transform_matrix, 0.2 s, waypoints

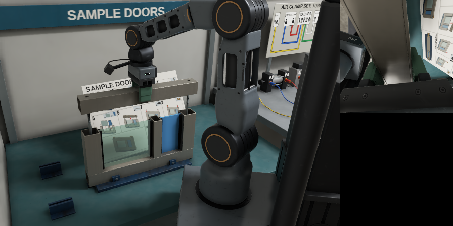R 333 -201 1063, 0 -1 -100, 56 -83 0, 44. Base. Camera 151 709 1453, 9 -89 -44, -99 -11 3
matrix: 0.832 0.555 -0.003 0.333 0.555 -0.832 -0.005 -0.201 -0.005 0.003 -1.000 1.063; gripper: 0.044
base: 0.000 0.000 0.000

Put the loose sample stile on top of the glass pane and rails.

matrix: 0.832 0.555 -0.003 0.333 0.555 -0.832 -0.005 -0.201 -0.005 0.002 -1.000 1.059; gripper: 0.028
